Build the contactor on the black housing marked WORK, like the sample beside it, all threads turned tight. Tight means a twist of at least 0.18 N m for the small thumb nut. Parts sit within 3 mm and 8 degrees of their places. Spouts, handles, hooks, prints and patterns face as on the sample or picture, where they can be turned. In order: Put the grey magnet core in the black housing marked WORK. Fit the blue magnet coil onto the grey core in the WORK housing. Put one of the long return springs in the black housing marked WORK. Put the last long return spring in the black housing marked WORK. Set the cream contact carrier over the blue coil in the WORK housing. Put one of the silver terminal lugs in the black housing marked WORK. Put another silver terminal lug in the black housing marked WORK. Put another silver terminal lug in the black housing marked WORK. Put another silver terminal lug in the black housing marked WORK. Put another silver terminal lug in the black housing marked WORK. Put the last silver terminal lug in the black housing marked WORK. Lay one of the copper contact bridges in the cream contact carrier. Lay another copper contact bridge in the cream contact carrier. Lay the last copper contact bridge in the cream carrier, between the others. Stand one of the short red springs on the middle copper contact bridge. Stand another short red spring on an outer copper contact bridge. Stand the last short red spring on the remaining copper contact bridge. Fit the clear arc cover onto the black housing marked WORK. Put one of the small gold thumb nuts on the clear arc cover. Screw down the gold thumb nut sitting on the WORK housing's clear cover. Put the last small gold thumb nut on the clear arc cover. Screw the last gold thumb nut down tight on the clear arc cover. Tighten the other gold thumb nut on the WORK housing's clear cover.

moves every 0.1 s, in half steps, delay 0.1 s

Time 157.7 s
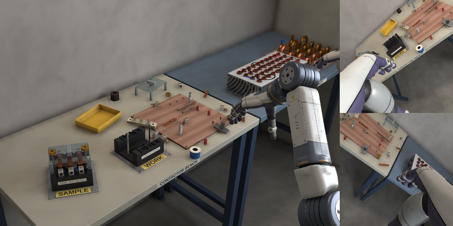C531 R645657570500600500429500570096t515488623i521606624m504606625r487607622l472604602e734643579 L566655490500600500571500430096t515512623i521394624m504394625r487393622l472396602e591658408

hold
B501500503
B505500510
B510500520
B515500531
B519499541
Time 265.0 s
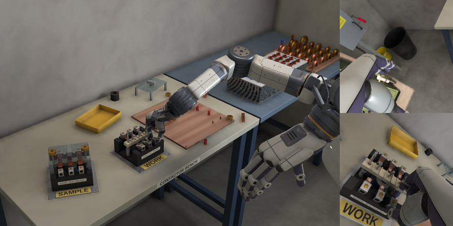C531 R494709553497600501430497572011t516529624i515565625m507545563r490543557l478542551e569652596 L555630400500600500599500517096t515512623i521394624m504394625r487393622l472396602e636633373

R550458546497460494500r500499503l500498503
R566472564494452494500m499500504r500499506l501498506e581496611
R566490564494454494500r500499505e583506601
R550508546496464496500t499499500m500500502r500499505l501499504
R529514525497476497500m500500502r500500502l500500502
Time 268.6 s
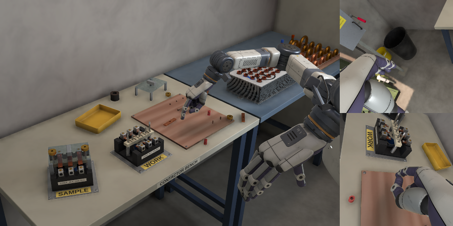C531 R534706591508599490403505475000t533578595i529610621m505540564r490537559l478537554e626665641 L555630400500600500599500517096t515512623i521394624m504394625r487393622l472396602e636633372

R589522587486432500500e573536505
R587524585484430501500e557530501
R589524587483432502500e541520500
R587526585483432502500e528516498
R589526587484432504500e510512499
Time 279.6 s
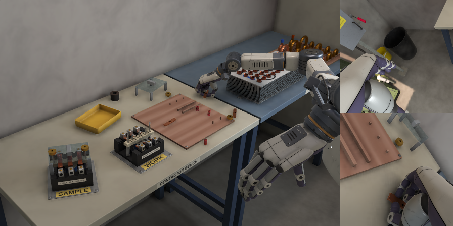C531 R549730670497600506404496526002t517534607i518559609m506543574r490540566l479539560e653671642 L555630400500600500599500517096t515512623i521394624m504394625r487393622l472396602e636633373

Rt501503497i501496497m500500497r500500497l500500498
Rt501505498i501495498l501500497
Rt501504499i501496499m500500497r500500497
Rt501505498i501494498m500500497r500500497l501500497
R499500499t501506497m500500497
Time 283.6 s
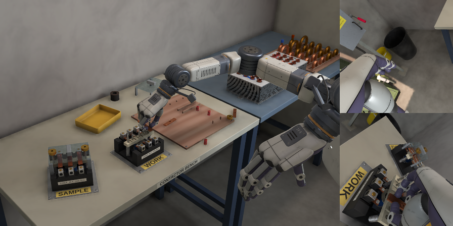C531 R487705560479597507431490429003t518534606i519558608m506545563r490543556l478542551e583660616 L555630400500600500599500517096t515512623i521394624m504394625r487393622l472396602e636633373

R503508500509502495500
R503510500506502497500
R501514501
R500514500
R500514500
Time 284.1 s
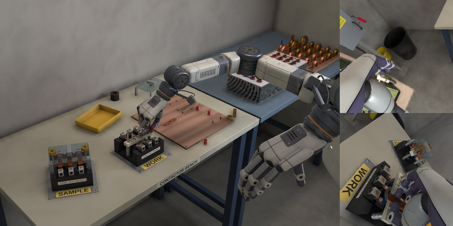C531 R487707560482598512430495429003t518534606i519558608m506545563r490543556l478542551e582659615 L555630400500600500599500517096t515512623i521394624m504394625r487393622l472396602e636633373

R501512499
R501512499
R500512500
R499512501
R500512500
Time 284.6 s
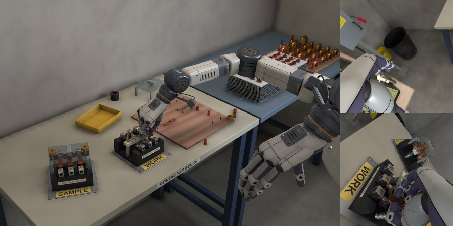C531 R488710560482598511430495429003t518534606i519558608m506545563r490543556l478542551e582660615 L555630400500600500599500517096t515512623i521394624m504394625r487393622l472396602e636633373

R500510500
hold
hold
hold
Rt501504498i501495497
Rt500501500i500499500
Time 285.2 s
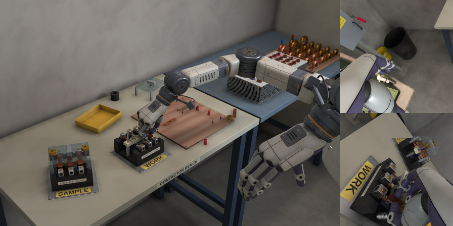C531 R488712560482598511430495429003t518534606i519558608m506545563r490543556l478542551e582661615 L555630400500600500599500517096t515512623i521394624m504394625r487393622l472396602e636633373

Rt500498500i500502500
Rt500496500i500504500
Rt500494501i499507500m500500501r500499501l500500501
Rt500497500i499506500m500499505r500498504l501498504
Rm500498507l500499503
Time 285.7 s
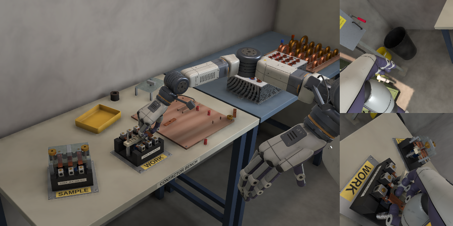C531 R488712560482598511430495429009t518530607i518562608m506545563r490543556l478542551e582661615 L555630400500600500599500517096t515512623i521394624m504394625r487393622l472396602e636633373

Ri500501499m500498508r500498507l500499504
R500494500m500500506
R499478499m500501504r500500504
R499456501499506499500r500500502l501500502
R501434507497522497500m500500501r500500502e503468500
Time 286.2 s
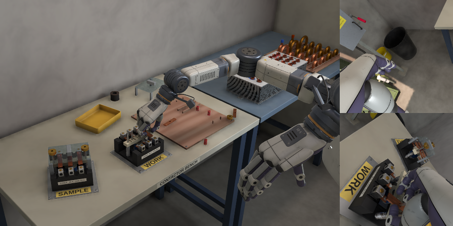C531 R487711560482598512430495429011t518529606i518565607m506543573r490540564l478540556e582661615 L555630400500600500599500517096t515512623i521394624m504394625r487393622l472396602e636633373

R508424520497540497500t499497500i499503500m500500501e511456506
R517436541496554496500l500500502
R525458564496560496500
R531484581499562496500l500499501
R533506584500562497500l500499501
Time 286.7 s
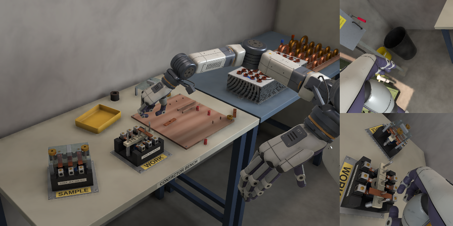C531 R491696569490598514409496460015t517526606i517568607m506543574r490540566l478540559e585653618 L555630400500600500599500517096t515512623i521394624m504394625r487393622l472396602e636633373

R533522581502562496500
R532532577502562496500
R531540576503562497500e517506515
R529546574504562499500e512504510
R529550571507564499500
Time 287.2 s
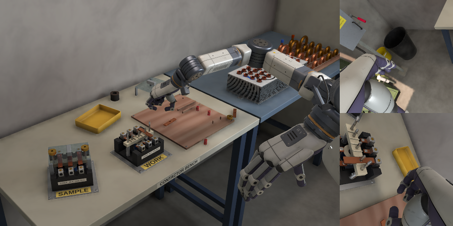C531 R499702588500598517401499510015t517526606i517568607m506543574r490540566l478539560e592655624 L555630400500600500599500517096t515512623i521394624m504394625r487393622l472396602e636633373

R527556566507562499500
R523562556507560499500
R517562547510554499500
R512552530508542500500
R505536514506526500500
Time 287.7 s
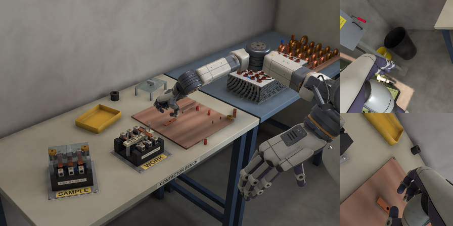C531 R506716603510597521417497555015t517526606i517568607m506543574r490540566l478539560e592658624 L555630400500600500599500517096t515512623i521394624m504394625r487393622l472396602e636633373

hold
R500506500
hold
hold
R500512500
R499524501t500505500i500495500
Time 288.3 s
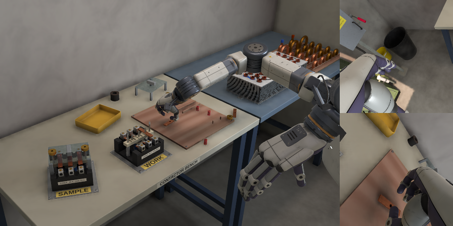C531 R506719604512597521421496562015t517526606i517568607m506543574r490540566l478539560e590659622 L555630400500600500599500517096t515512623i521394624m504394625r487393622l472396602e636633373

R499534501t500502499i500498499e492506494
R497534500t500504500i500496500e490504493
R497530500t500500499i500499500
R499524501t500502501i500496501
R501514501t500502500i500495500
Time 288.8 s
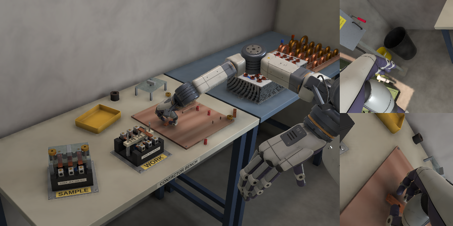C531 R506726604512597521421496562010t517529606i518565607m506543574r490540566l478539560e588660622 L555630400500600500599500517096t515512623i521394624m504394625r487393622l472396602e636633373

Rt501503500i501495500
Rt501503500i501495500
Rt500503500i500495500
Rt500503500i501495500
Rt500500499i500499499
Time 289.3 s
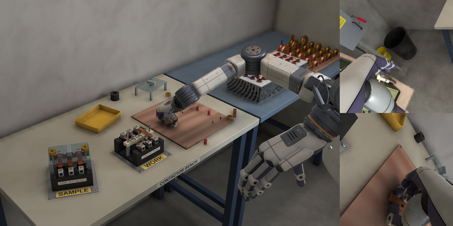C531 R506728604512597521421496562004t518532606i518559608m506543574r490540566l478539560e588661622 L555630400500600500599500517096t515512623i521394624m504394625r487393622l472396602e636633373

Rt501502498i501497497m500500498r500500498l501500498
Rt501505497i501495496m500500497r500500497
Rm500500497l501501497
Rt500505498i501493498m500500497r500500497
Ri501493497m500500497r500500497l500500498
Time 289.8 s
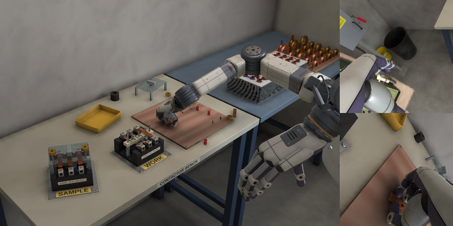C531 R506728604512597521421496562003t518533606i519558607m506543571r491540563l479539557e588661622 L555630400500600500599500517096t515512623i521394624m504394625r487393622l472396602e636633373

R499498501m500500497l500500498
R500484500500498500500m500500497r500500497l500500498
R499462499499490501500
R497430491494474503500m500500497r499501497l500501498
R493408481493456504500
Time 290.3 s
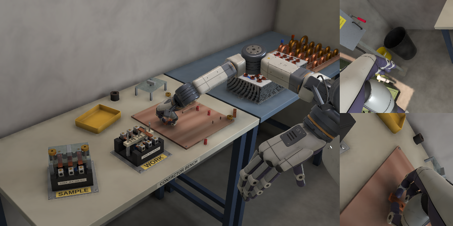C531 R506726604512597521421496561003t518533606i519558608m506544567r491540560l479540554e589660622 L555630400500600500599500517096t515512623i521394624m504394625r487393622l472396602e636633373

R482398464491446508500t500506497m500500497l500501498
R473404448491442508500e520478512
R463420430494440508500m500501498r500501499l500501498e500478497
R458434418497440508500e489476488
R453452407498440510500
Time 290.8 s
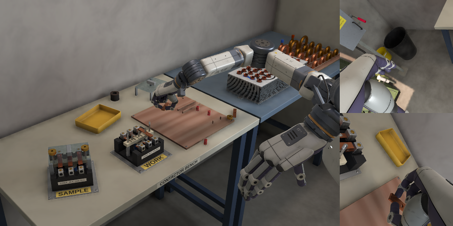C531 R501705596499598518404495527003t518533606i519558608m506544564r490541557l478541552e595655626 L555630400500600500599500517096t515512623i521394624m504394625r487393622l472396602e636633373

R451464403498440510500m500501500r500502499
R449480400500440511500
R446490397503440511500
R446506397505440511500
R447516398507440513500
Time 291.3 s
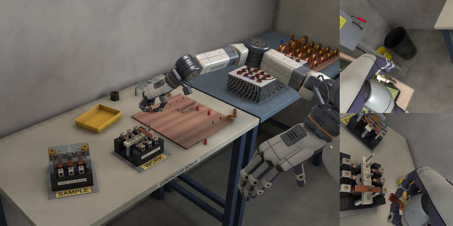C531 R488695571482598513405486473003t518533606i519558608m506545563r490543556l478542551e587653620 L555630400500600500599500517096t515512623i521394624m504394625r487393622l472396602e636633373

R453532404507442513500e454512452
R457540414508448514500e457518452
R469544441507460510500
R484538468507472507500
R493524490
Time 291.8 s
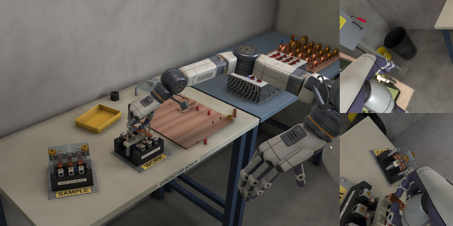C531 R476702549468594508427481434003t518533606i519558608m506545563r490543556l478542551e576657608 L555630400500600500599500517096t515512623i521394624m504394625r487393622l472396602e636633373

R500510497500494503500
hold
hold
hold
R501502501500502497500
R503502503499502493500
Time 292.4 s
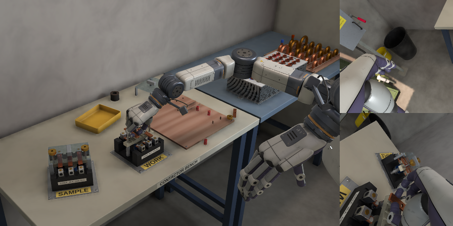C531 R476705548466594506432480429003t518533606i519558608m506545563r490543556l478542551e576659608 L555630400500600500599500517096t515512623i521394624m504394625r487393622l472396602e636633373

R504504502497502491500
R503508500499500493500
R501512499
R499512499
R500512500
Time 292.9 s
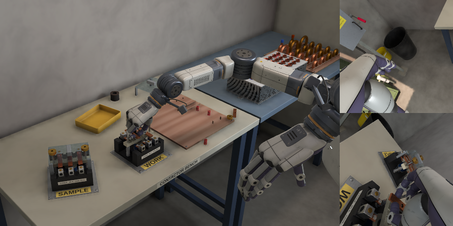C531 R476707548470595506431483430003t518533606i519558608m506545563r490543556l478542551e575659607 L555630400500600500599500517096t515512623i521394624m504394625r487393622l472396602e636633373

R500512500
R500512500
R500512500
hold
R500504500
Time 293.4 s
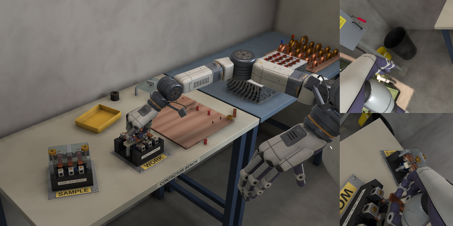C531 R476710548470595506431483430003t518533606i519558608m506545563r490543556l478542551e575661607 L555630400500600500599500517096t515512623i521394624m504394625r487393622l472396602e636633373

hold
hold
Rt500505497i501494497
Rt500503499i501497499
Rt500499500i500501500
Rt500497500i500502500
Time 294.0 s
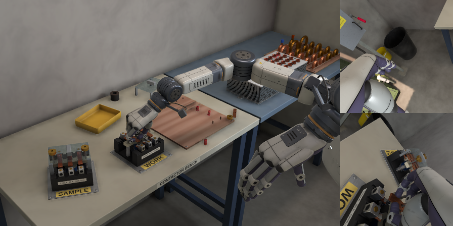C531 R476710548470595506431483430003t518533606i519558608m506545563r490543556l478542551e575661607 L555630400500600500599500517096t515512623i521394624m504394625r487393622l472396602e636633373

Rt500495502i499505500
Rt500496500i499507500m500499503r500498502l500499502
Rm500499504r500499504l500499503
Rm500499510r500498507l501498506
Rm500500507l501499503
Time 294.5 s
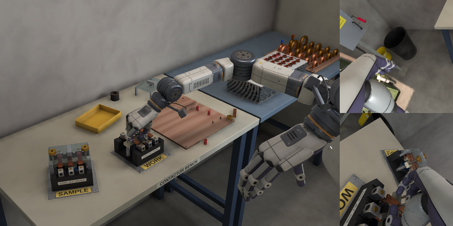C531 R476710548470595506431483430011t518529607i518565608m506544565r490542558l478541552e575661607 L555630400500600500599500517096t515512623i521394624m504394625r487393622l472396602e636633373

R500488500m500500506r500500504
R500470500r500500503l500500502
R519460515497504500500r500500503
R547466538496512498500t499499500i499501500
R576482563493520496500t499497500i499502500r500499501l500500502e565482574
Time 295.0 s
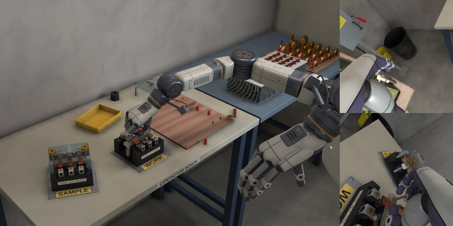C531 R477706548470595506430483430011t518528606i518566608m506544574r490541565l478540557e576659608 L555630400500600500599500517096t515512623i521394624m504394625r487393622l472396602e636633373

R590498571494524494500
R596508574493524493500
R596514574493524493500l501499501
R596514577493524493500
R594514576494524494500
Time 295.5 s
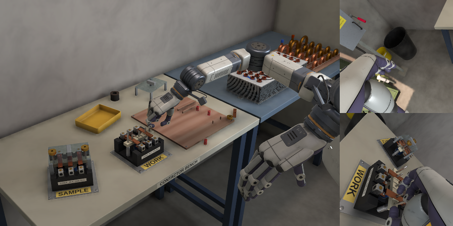C531 R495704563475597506420482443015t517526606i517568608m506544574r490540566l478540559e594659626 L555630400500600500599500517096t515512623i521394624m504394625r487393622l472396602e636633373

R596514574494524494500
R596518574496526493500
R596518574496526493500
R593516574496524493500
R594518576495524491500
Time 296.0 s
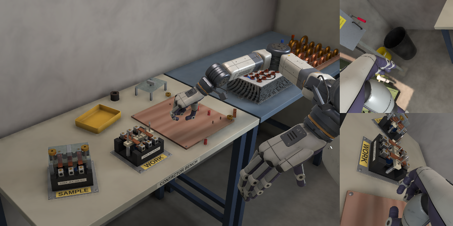C531 R521708583481598506408484464015t517526606i517568608m506544574r490540566l479539560e618664639 L555630400500600500599500517096t515512623i521394624m504394625r487393622l472396602e636633373

R594518576496524493500
R596520574496526493500e620530510
R596518574497526494500e616532500
R594520573496524493500e620534493
R596520574497524491500e618528484
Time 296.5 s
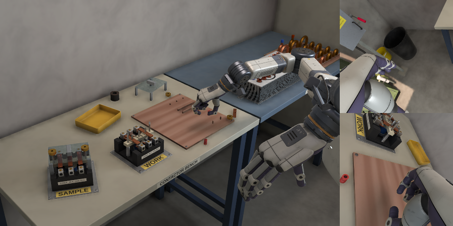C531 R544713601487599506402488484015t517526606i517568608m506544574r490540566l479539560e646671642 L555630400500600500599500517096t515512623i521394624m504394625r487393622l472396602e636633373

R593520574497524491500
R594522573499526493500
R592524573497526494500e608514463
R590524571499524496500e603512457
R575524558499520496500e582512461
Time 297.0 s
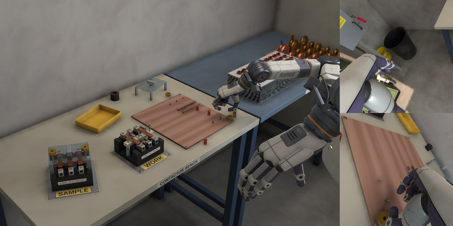C531 R567718618493600505400493505015t517526606i517568608m506544574r490540566l479539560e674676636 L555630400500600500599500517096t515512623i521394624m504394625r487393622l472396602e636633372

R554520542500514494500
R528514523500508497500
R511508512500504497500
hold
hold
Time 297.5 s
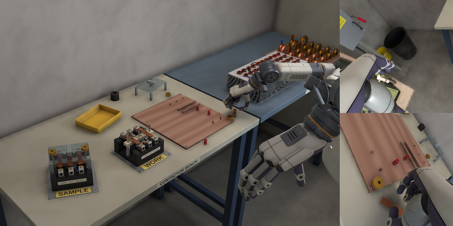C531 R578722627496600505401495516015t517526606i517568608m506544574r490540566l479539560e686677630 L555630400500600500599500517096t515512623i521394624m504394625r487393622l472396602e636633373

R500500500
R500510500
R499522501t500505500i500496499
R497530503t500502499i500497498
R496530501t500504500i500497500m500500501
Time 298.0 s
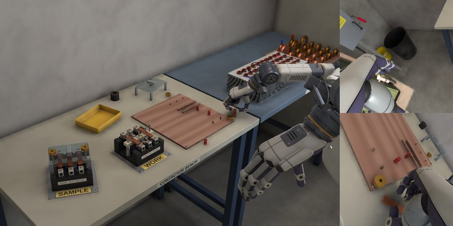C531 R578724628497600505401496516014t517526606i517567608m506544574r490540566l479539560e686677630 L555630400500600500599500517096t515512623i521394624m504394625r487393622l472396602e636633373

R497526500t500500499i500498500m500499500
R499520499t500502501i500499501
R500512500t501500500i500498499
Rt500501500i500499500m500500501
Ri500501500
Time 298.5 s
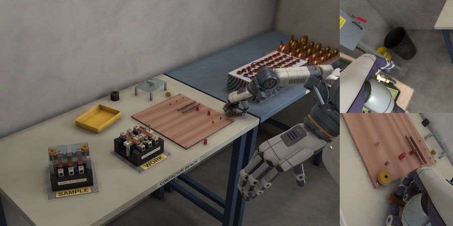C531 R578730628497600505401496516008t518530606i518563607m507543574r490540566l479539560e686677631 L555630400500600500599500517096t515512623i521394624m504394625r487393622l472396602e636633373

Rt500504500i501496500
Rt500504500
Rt500504500i500495500
Rt500503500i500495500
Rt500499500i499500500
Rt500500499i500498499m500500499
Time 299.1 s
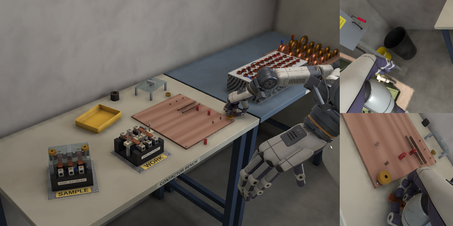C531 R578730628497600505401496516003t517534606i518559608m507543575r490540566l479539560e686677631 L555630400500600500599500517096t515512623i521394624m504394625r487393622l472396602e636633373

Rt501502498i501497498m500500497r500501498l500500498
Rr500500497
Rt501504499i501496499m500500497r500500497l500500497
Ri501495498m500500497r500500497
R500498500t500505498i501494498m500500497r500500497l501501498
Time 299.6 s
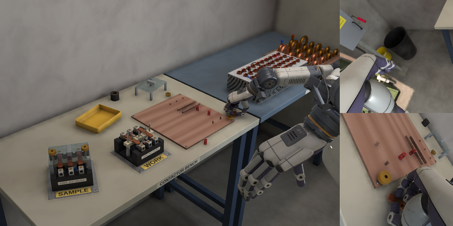C531 R578730628497600505401496516002t518533606i519559608m507543572r490540563l479539557e686677631 L555630400500600500599500517096t515512623i521394624m504394625r487393622l472396602e636633373

R500482500t500506497i501494497m500500497r500500497l501501498e501504499
R497460497e499500501
R481436485501494501500t501507497i501493497m500500497r500500497l500500498e480496511
R460426469503488500500
R433432450501480501500m500500497r500501498l500500498
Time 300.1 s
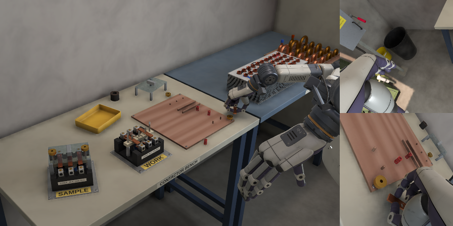C531 R577723627496600505401496515002t518533606i519558608m507543567r490540560l479540554e685677631 L555630400500600500599500517096t515512623i521394624m504394625r487393622l472396602e636633373

R417450436500476500500
R407462429500472500500e384484541
R403468424500472500500m500501498r499501499l500501499e372486534
R401468423501472501500
R403470424501472501500
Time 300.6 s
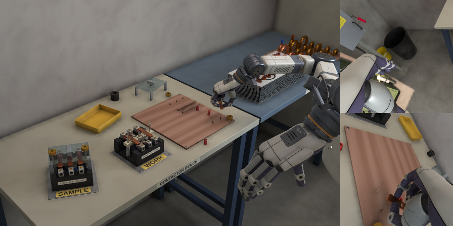C531 R558711612495600505400495495002t518533607i519558609m507543564r490541558l479540552e661673640 L555630400500600500599500517096t515512623i521394624m504394625r487393622l472396602e636633373

R403470424501472501500m500501499r500501499l500501499
R404472426501472501500
R403472424501472501500
R401474426501472501500
R401474426501474501500
